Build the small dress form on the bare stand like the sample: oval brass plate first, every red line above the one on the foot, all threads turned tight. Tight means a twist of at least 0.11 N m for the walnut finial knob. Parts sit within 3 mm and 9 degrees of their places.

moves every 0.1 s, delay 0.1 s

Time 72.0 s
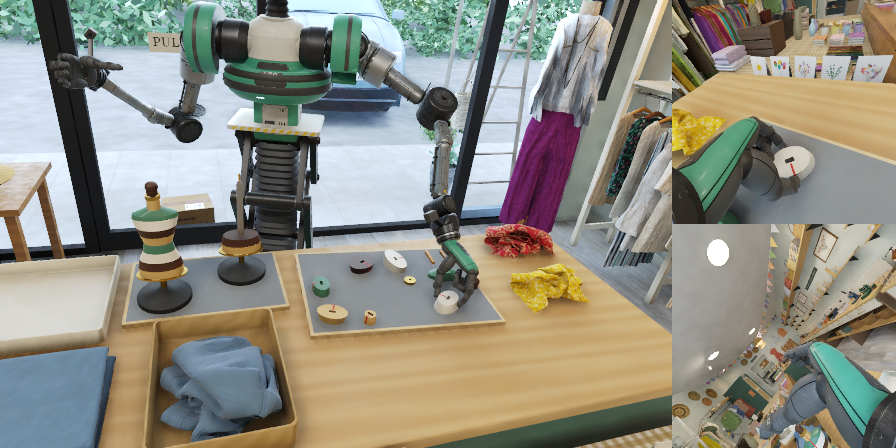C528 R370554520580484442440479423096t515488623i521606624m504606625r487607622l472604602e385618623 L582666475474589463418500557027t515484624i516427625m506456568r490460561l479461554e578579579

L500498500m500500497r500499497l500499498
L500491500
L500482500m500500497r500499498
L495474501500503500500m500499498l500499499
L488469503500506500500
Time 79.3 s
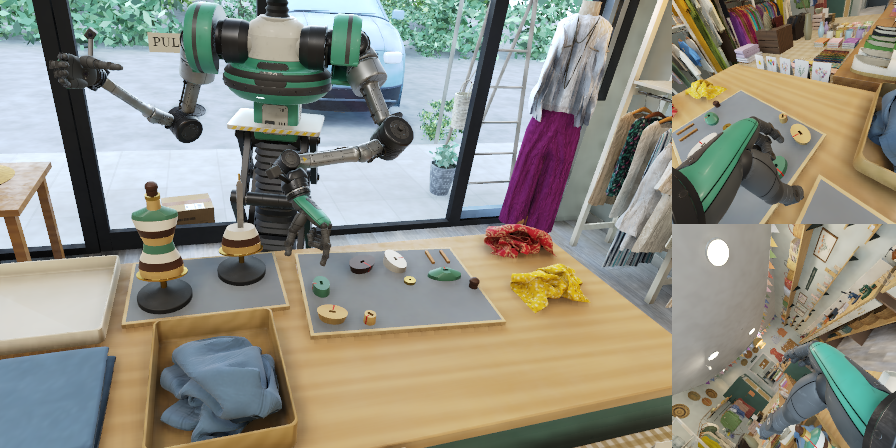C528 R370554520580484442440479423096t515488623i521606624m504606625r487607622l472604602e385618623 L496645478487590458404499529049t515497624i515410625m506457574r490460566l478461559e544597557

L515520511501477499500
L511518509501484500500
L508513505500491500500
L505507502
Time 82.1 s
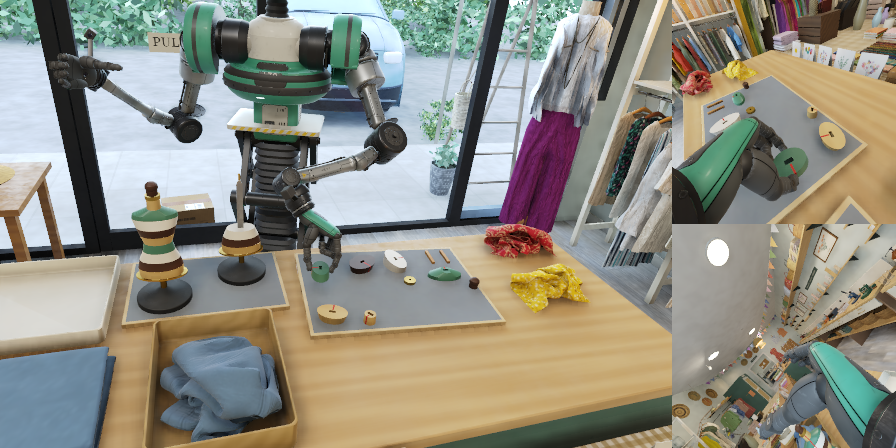C528 R370554520580484442440479423096t515488623i521606624m504606625r487607622l472604602e385618623 L503652483496591458400500510022t515481624i515431625m506457565r490459558l479461552e543601560

L486452506500531500500e534478502
L483451506500533500500e532475501
L480452507500533500500m500499499r499499499l500499499e529475501
L479453508500533500500e525475501
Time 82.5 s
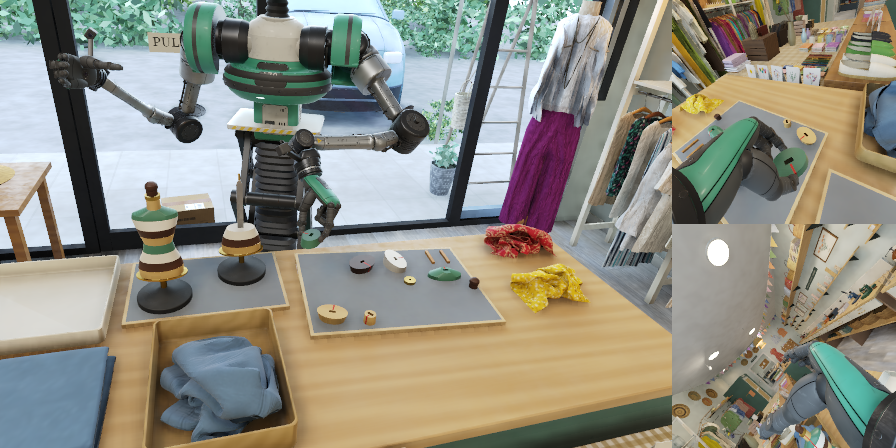C528 R370554520580484442440479423096t515488623i521606624m504606625r487607622l472604602e385618623 L496632486477591464415500553023t514481624i515431625m506456563r490458557l478460552e557592561

L477453508500534500500
L474453508500534500500
L471455510500533500500
L469457511500531501500
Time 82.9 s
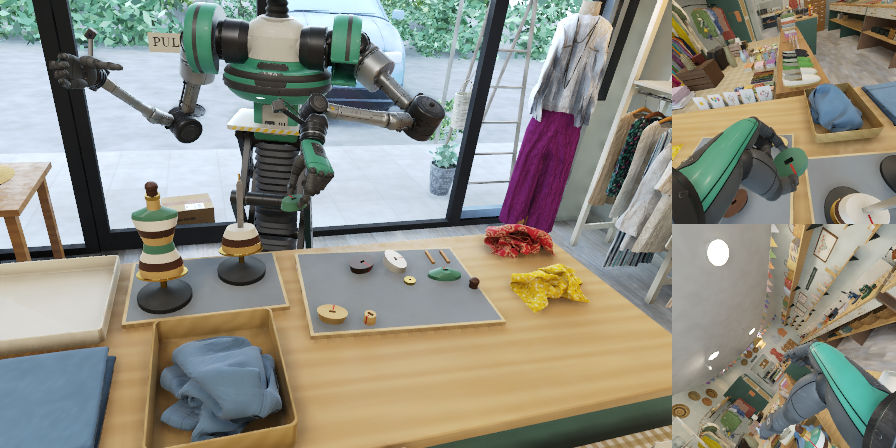C528 R370554520580484442440479423096t515488623i521606624m504606625r487607622l472604602e385618623 L485612490463591480452500588023t514481624i515431625m506455562r489458556l478459551e566582561

L468464511500527501500
L469473510500522501500e494490488
L475482508500513501500
L483490506500506500500
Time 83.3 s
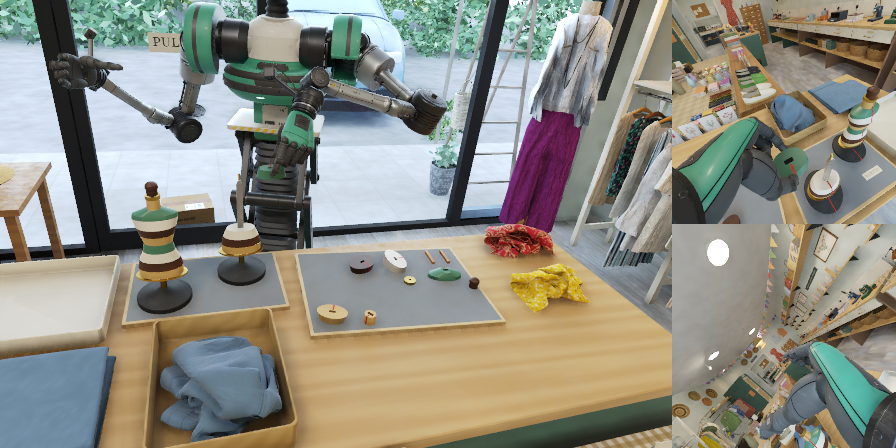C528 R370554520580484442440479423096t515488623i521606624m504606625r487607622l472604602e385618623 L472598495458591494487500599023t514481624i515431625m506455562r489458556l478459551e565576557

L491496503
hold
hold
hold
L491500499
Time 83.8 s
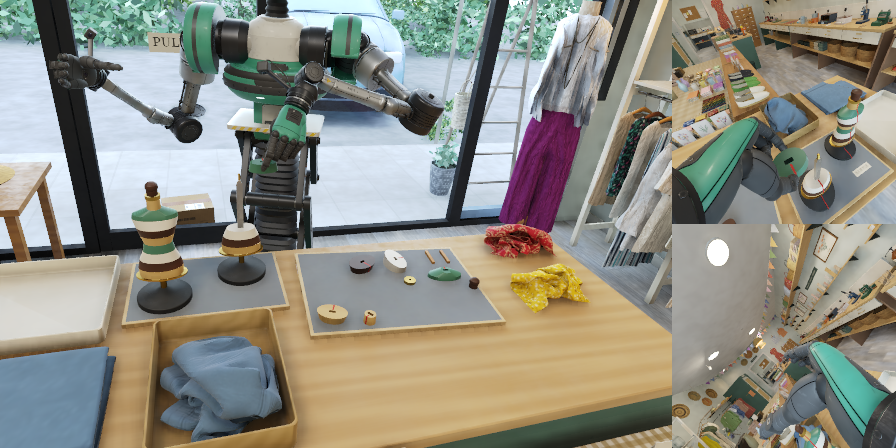C528 R370554520580484442440479423096t515488623i521606624m504606625r487607622l472604602e385618623 L468596497458591495490500599023t514481624i515431625m506455562r489458556l478459551e563576554

L481500498500499500500
L473501496500498500500
L470501495500498500500
L477503497
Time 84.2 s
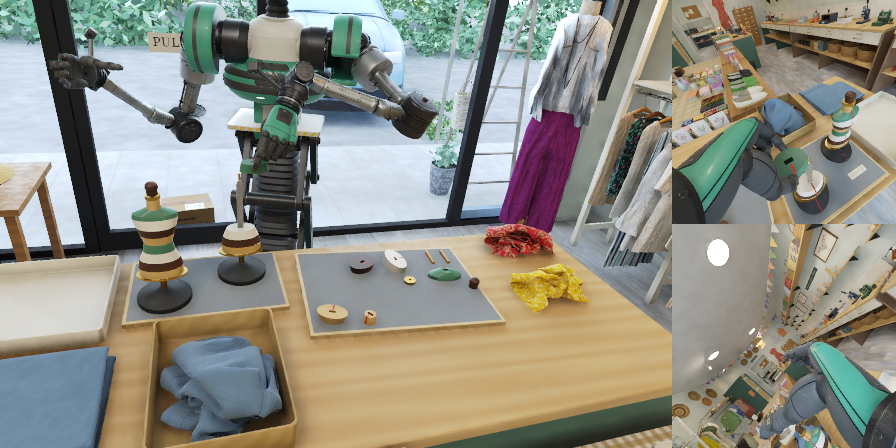C528 R370554520580484442440479423096t515488623i521606624m504606625r487607622l472604602e385618623 L461596496458591495488500599023t514481624i515431625m506455562r489458556l478459551e556578550

L488505499
L496507500
L500507500
L501504500
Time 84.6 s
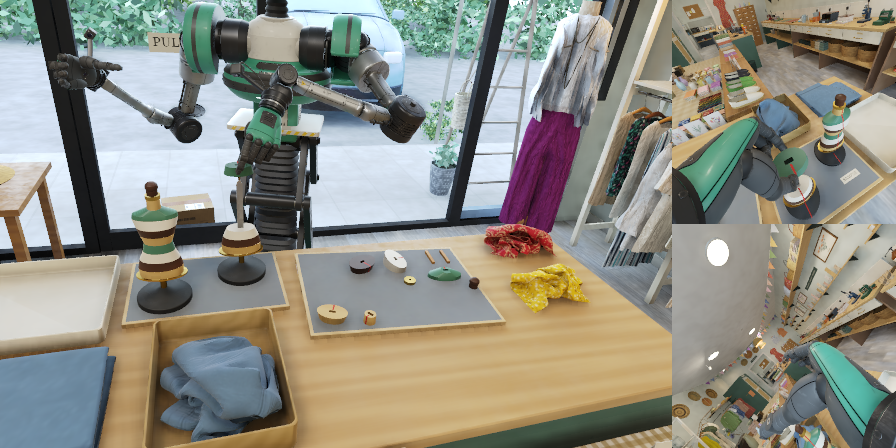C528 R370554520580484442440479423096t515488623i521606624m504606625r487607622l472604602e385618623 L455599494458591495487500599023t514481624i515431625m506455562r489458556l478459551e550580547

hold
L500500500
hold
L500501500
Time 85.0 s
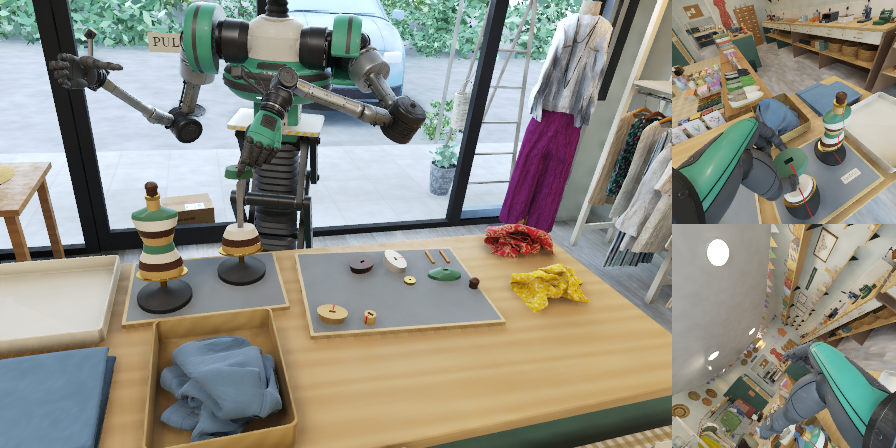C528 R370554520580484442440479423096t515488623i521606624m504606625r487607622l472604602e385618623 L455600494458591495487500599023t514481624i515431625m506455562r489458556l478459551e550580548

L500506500
L500513500
L500517500e503503504
L500521500
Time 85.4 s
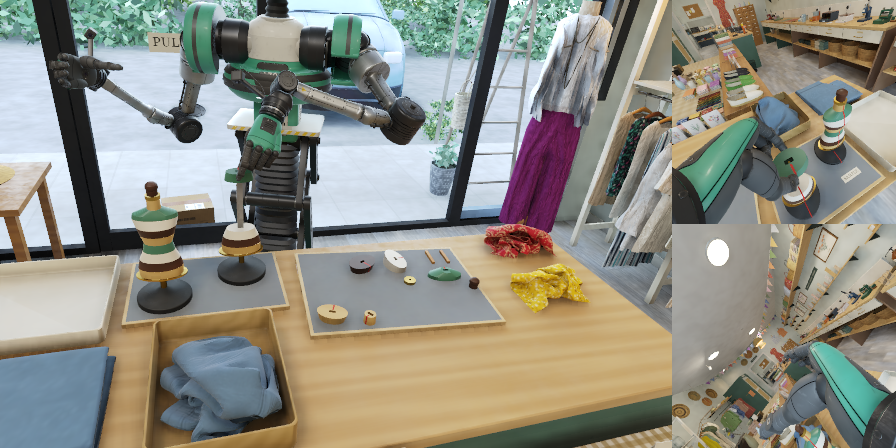C528 R370554520580484442440479423096t515488623i521606624m504606625r487607622l472604602e385618623 L455603494458591495487500599023t514481624i515431625m506455562r489458556l478459551e550582548

L500529500
L501538500
L500543500
L500543500e500513509
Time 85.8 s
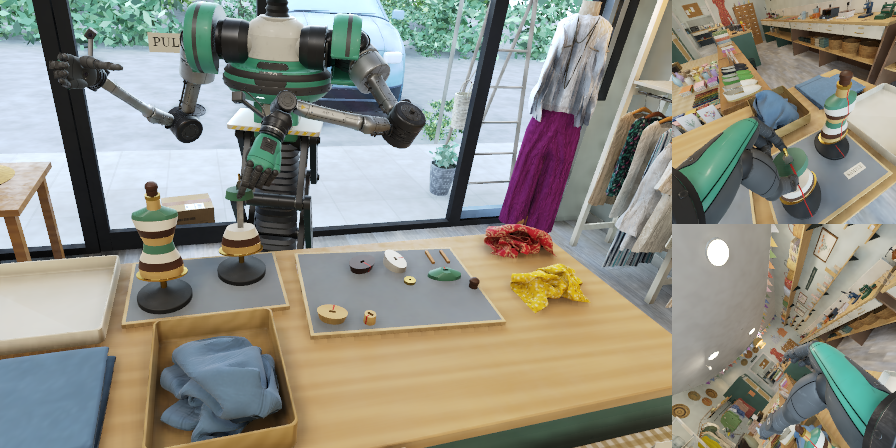C528 R370554520580484442440479423096t515488623i521606624m504606625r487607622l472604602e385618623 L455615494458591495487500599023t514481624i515431625m506455562r489458556l478459551e551585551

L500535500e500509506
L500526500
L500516500
L500510500
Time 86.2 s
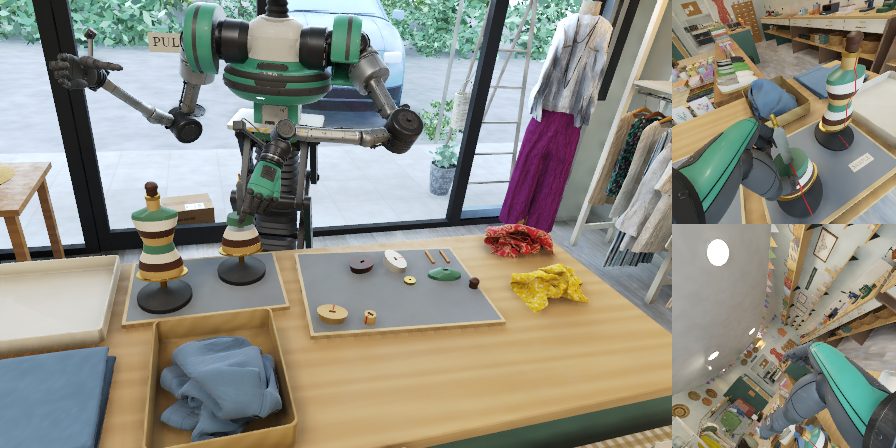C528 R370554520580484442440479423096t515488623i521606624m504606625r487607622l472604602e385618623 L455631494458591495487500599023t514481624i515431625m506455562r489458556l478459551e551590555

L500505500
hold
hold
L500502500500499500500t501487498i502513497
L502501500500499501500t500495499i500505499
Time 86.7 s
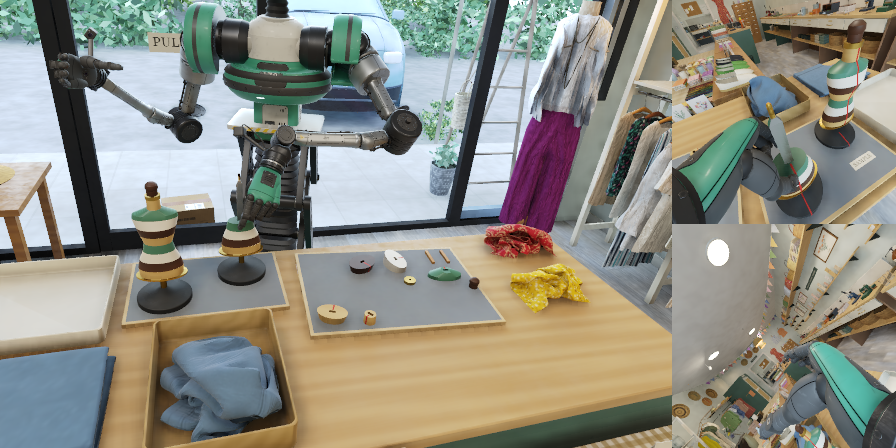C528 R370554520580484442440479423096t515488623i521606624m504606625r487607622l472604602e385618623 L455633494458591495487500599023t515481624i515431625m506455562r489458556l478459551e551591555

L508497501500500501500t500501500i500499500
L514492502t500501500i500499500
L521487502t499502500i500498500
L525485502t500503500i500495500m500500501r500500501l500500501
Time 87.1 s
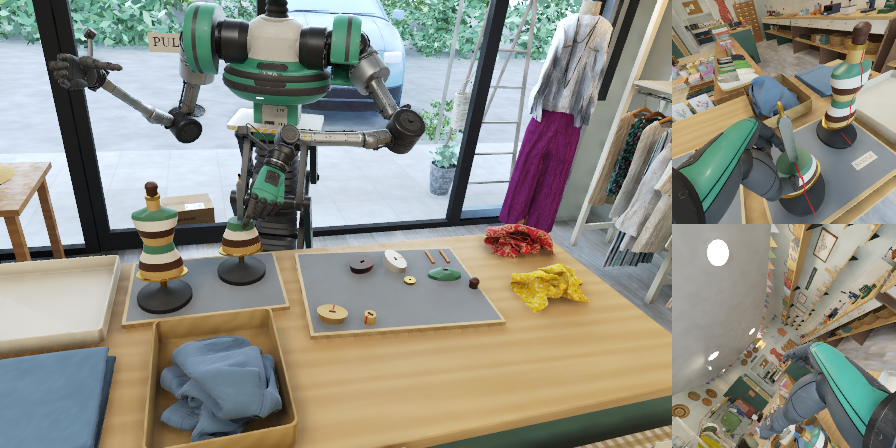C528 R370554520580484442440479423096t515488623i521606624m504606625r487607622l472604602e385618623 L458632495457590494487500599025t515482624i515430625m506455562r489458556l478459551e554590557

L529486498500502501500t500508500i500489500m500501505r500500503l500501503
L532491493500504501500t500513500i500485500m500502507r500501503l501503504e527480511
L538501481500506500500t500516500i500482500m500502508r500502507l501502505e525479511
L542512469500508500500t500510500m500500506l501500503e519482509
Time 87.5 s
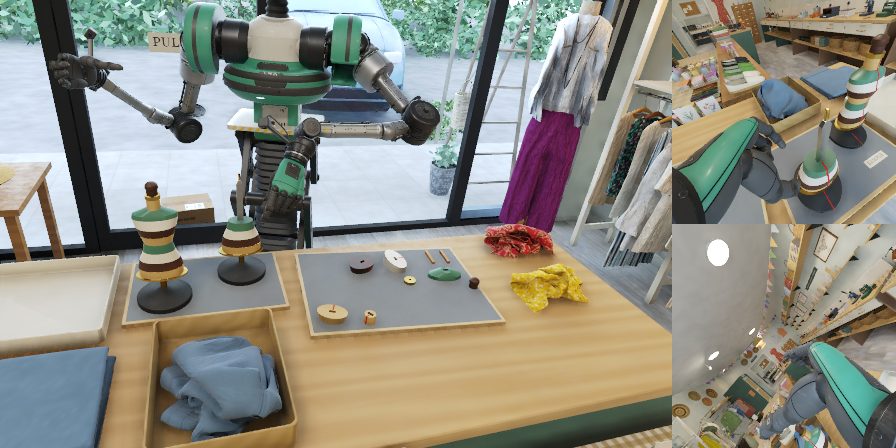C528 R370554520580484442440479423096t515488623i521606624m504606625r487607622l472604602e385618623 L470627494456590495490500599038t515490624i515419625m506456567r490458559l478460553e564584561

L543519462500509500500m500500504r500500504l501500502
L541524459500508500500r500500502l500500502
L539527458500508501500m500500501r500500502
L537529458500508501500m500500501l500500502
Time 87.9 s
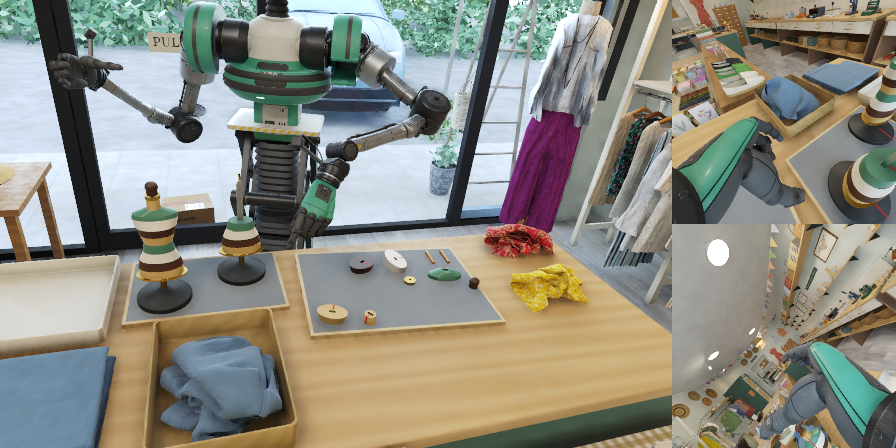C528 R370554520580484442440479423096t515488623i521606624m504606625r487607622l472604602e385618623 L488634479456590501502500600053t515500624i515407625m506457573r490459564l479461557e570578563

L536530459499507500500
L533531462499506500500l501500501
L528529469500505500500
L522526476500504500500
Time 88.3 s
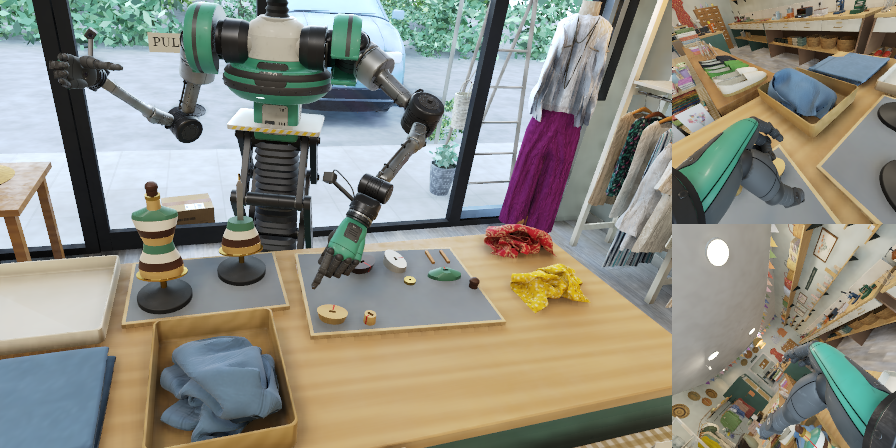C528 R370554520580484442440479423096t515488623i521606624m504606625r487607622l472604602e385618623 L504647462455589506513500599053t515500624i515407625m506457574r490460566l478461559e563580557

L514521486500503499500
L508515493
L504508497
hold
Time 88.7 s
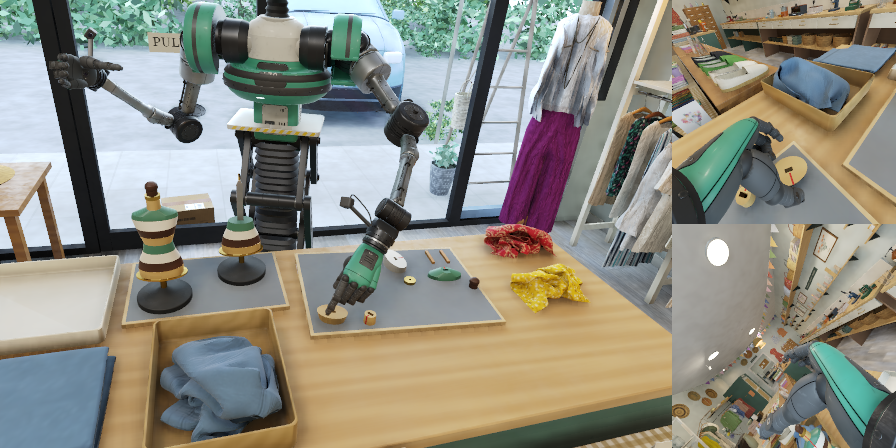C528 R370554520580484442440479423096t515488623i521606624m504606625r487607622l472604602e385618623 L512656455456589508517500599053t515500624i515407625m506457574r490460566l479461559e553585552

hold
hold
L500509500t500493500i500506500
L501518500t500488500i500512500
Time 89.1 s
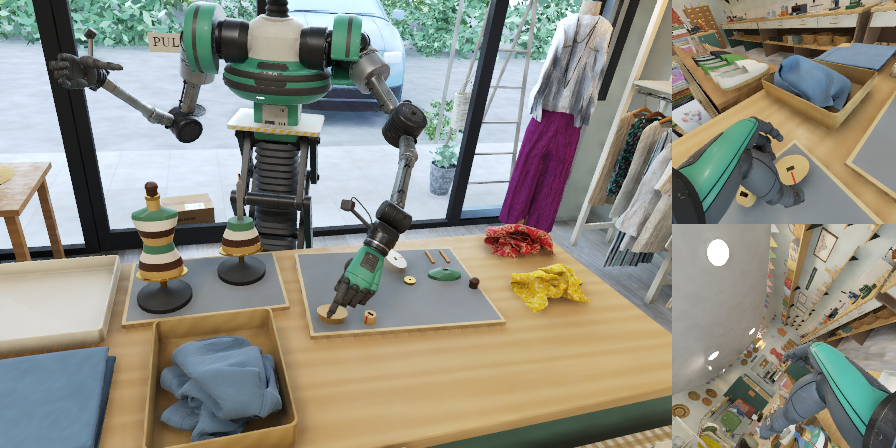C528 R370554520580484442440479423096t515488623i521606624m504606625r487607622l472604602e385618623 L512657455456589508517500599053t515500624i515407625m506457574r490460566l479461559e552585552

L500522500t500487500i500513500
L500520500t500488500i500512500
L500512500t500489500i500512500
Lt500491500i500512500
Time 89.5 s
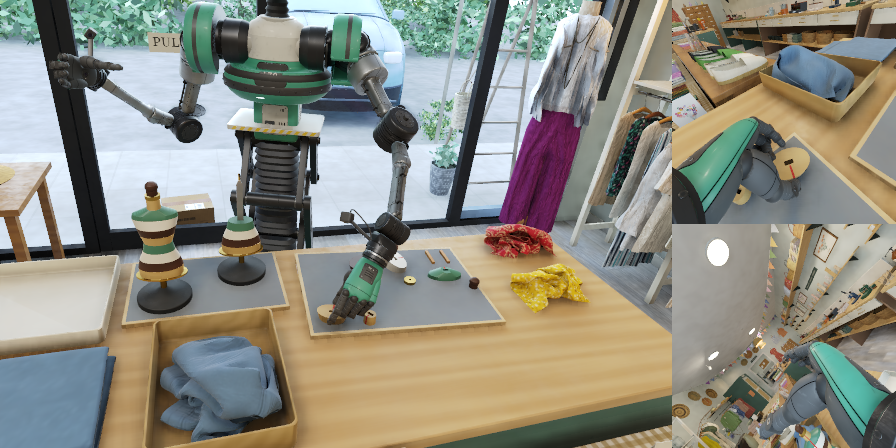C528 R370554520580484442440479423096t515488623i521606624m504606625r487607622l472604602e385618623 L512665455456589508517500598033t515486624i515421625m506457574r490460566l479461559e546589551

Lt500496500i500507500
Lt501497499i501505499m500500499
Lt502490498i502511497m500500497r500500497l500500498
L500500500t501484497i502516496l501500497
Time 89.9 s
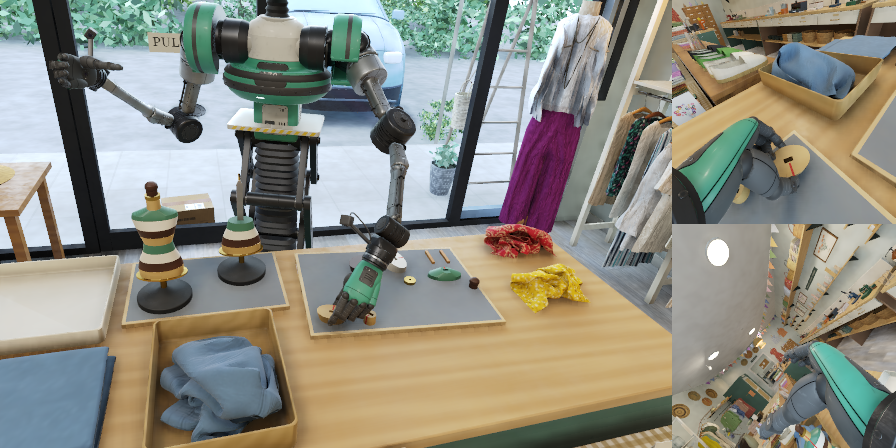C528 R370554520580484442440479423096t515488623i521606624m504606625r487607622l472604602e385618623 L512666455456589508517500599027t515483625i515427626m506457574r490460566l479461559e545589550

Li502515497m500500497r500500497
Lt501481497i502517497m500500497r500500497l501499497
Lm500500497
Li502517496m500500497r500500497l500500498
